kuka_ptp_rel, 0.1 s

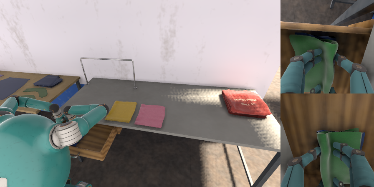R joints 93 26 -80 104 65 -85 -82, 394 47 745, 10 1 -99, -99 -1 -10, 30, tips 0 -25 146, 12 22 147, -12 22 147. L joints 82 66 -79 127 -116 76 84, 393 180 746, 9 1 -100, 100 1 9, 29, tips 0 24 146, 12 -22 147, -12 -22 147. Torso joints 415. Base. Camera -326 -751 1683, 80 24 -55, 25 -97 -6

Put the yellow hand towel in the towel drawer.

R: PTP_REL {A1 0.19, A2 -0.14, A3 -0.51, A4 0.53, A5 -1.38, A6 -0.25, A7 0.92}
R: GRIP(37.3)
L: PTP_REL {A1 -0.21, A2 -0.01, A3 -0.13, A4 0.66, A5 -1.83, A6 0.22, A7 0.99}
L: GRIP(36.0)
